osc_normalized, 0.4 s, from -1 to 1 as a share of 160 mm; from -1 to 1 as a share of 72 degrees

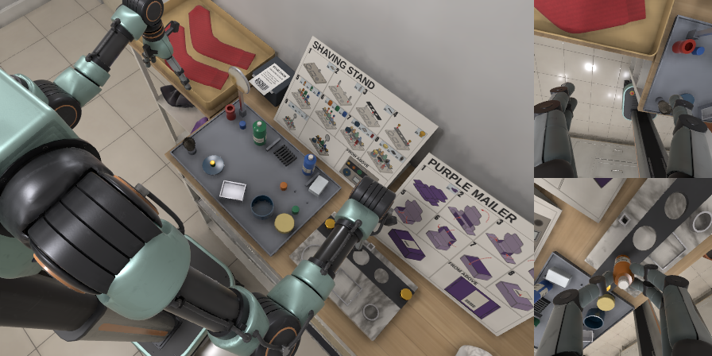R 418 -446 138, 0 -2 -100, -81 -59 1, 20, tips 0 -20 144, 12 17 146, -12 17 146. L 491 231 189, 0 0 -100, 0 -100 0, 126, tips 0 75 145, 12 -74 147, -12 -74 147. Base. Camera 94 -440 1032, 33 25 -91, 61 -79 0

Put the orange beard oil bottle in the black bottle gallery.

[0.003, -0.001, -0.129, 0.000, 0.000, 0.000, 0.92, 0.000, 0.000, 0.000, 0.000, 0.000, 0.000, 0.000, 0.000, 0.000, 0.000, 0.000, 0.000, 0.000, 0.000, 0.000, -1.00, 0.000, 0.000, 0.000, 0.000, 0.000, 0.000, 0.000, 0.000, 0.000, 0.000, 0.000, 0.000]
